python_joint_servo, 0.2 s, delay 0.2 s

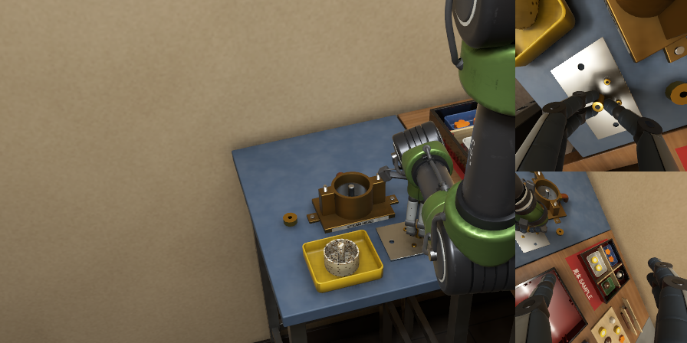R joints -26 19 100 20 -114 28, 583 69 311, 58 33 -75, 81 -11 58, 126, tips 0 -75 146, 12 74 147, -12 74 147. L joints 7 1 80 18 -51 147, 498 249 27, -10 3 -99, 94 -31 -11, 4, tips 0 11 145, 12 -11 147, -12 -10 146. Torso joints 833. Base. Camera -458 371 965, 76 15 -63, 10 -99 -11
right.servo_j([-0.453, 0.338, 1.751, 0.356, -1.987, 0.492])
right.gripper.move(0.126)
right.move_thumb(0.000, -0.075, 0.146)
right.move_index(0.012, 0.074, 0.147)
right.move_middle(-0.012, 0.074, 0.147)
left.servo_j([0.114, 0.013, 1.395, 0.309, -0.882, 2.573])
left.gripper.move(0.004)
left.move_thumb(0.000, 0.011, 0.145)
left.move_index(0.012, -0.011, 0.147)
left.move_middle(-0.012, -0.010, 0.146)
torso.move(0.833)
base.move(0.000, 0.000, 0.000)

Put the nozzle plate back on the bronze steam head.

right.servo_j([-0.453, 0.337, 1.752, 0.356, -1.987, 0.492])
left.servo_j([0.113, 0.005, 1.441, 0.300, -0.917, 2.589])
left.gripper.move(0.000)
left.move_thumb(0.000, -0.001, 0.140)
left.move_index(0.012, 0.000, 0.143)
left.move_middle(-0.012, -0.003, 0.143)
